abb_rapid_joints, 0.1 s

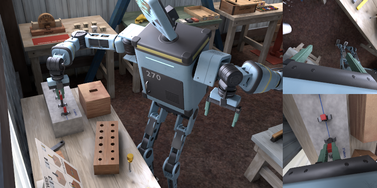R joints 92 76 -77 103 -93 89 -33, 431 -454 177, 0 1 -100, -87 50 1, 14. L joints 32 101 10 128 -65 103 -139, 290 405 361, 0 0 -100, 0 -100 0, 110. Torso joints 475. Base. Camera 1240 649 1095, -68 -47 -56, -58 81 3
T_ROB_R: MoveAbsJ [91.9,76.0,-77.2,103.1,-93.5,88.7,-33.4], vmax, fine, tool0;
T_ROB_R: g_MoveTo 13.6;
T_ROB_L: MoveAbsJ [32.3,101.0,10.2,128.3,-65.2,102.7,-139.4], vmax, fine, tool0;
T_ROB_L: g_MoveTo 110.0;
Set_torso [475.2];
Set_base [0.0,0.0,0.0];

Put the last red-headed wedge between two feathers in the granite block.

T_ROB_R: MoveAbsJ [89.6,75.8,-78.1,102.7,-94.7,85.7,-33.5], vmax, fine, tool0;
T_ROB_R: g_MoveTo 0.0;
Set_base [0.0,0.1,0.0];
